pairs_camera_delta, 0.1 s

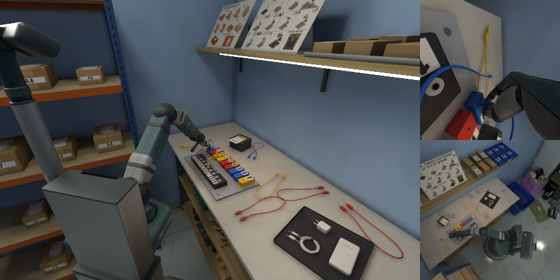R -9 46 1432, 66 52 54, -39 -38 84, 0, tips 14 36 123, 17 59 125, 6 45 62. Base. Camera 742, -3 -89 -45

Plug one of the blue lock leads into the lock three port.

position x=+4 y=+2 z=+2 rotation rx=-0.2 ry=-0.1 rz=+0.2 grip=+1 thumb thumb_x=+3 thumb_y=+13 thumb_z=-5 index index_x=+2 index_y=-16 index_z=-6 middle middle_x=+0 middle_y=+0 middle_z=+1 | base forward=+0 left=+0 turn_left=+0.0
